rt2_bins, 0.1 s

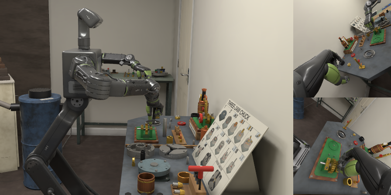R 382 -208 98, -1 -1 -100, 26 97 -1, 6, tips 16 37 125, 24 58 126, 7 57 126, -10 43 58, -22 41 52. L 365 333 206, 27 -31 -91, -61 68 -41, 35, tips 15 -13 125, 15 -81 126, 6 -43 74, -10 -40 66, -21 -39 60. Base. Camera 305 -1729 546, 3 98 -21, 100 -3 3

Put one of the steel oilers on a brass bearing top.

0 128 128 126 128 128 128 255 128 128 128 128 128 128 128 128 128 128 128 128 128 128 128 128 128 128 128 128 128 164 128 128 128 128 128 128 128 128 128 128 128 128 128 128 128 128 128 128
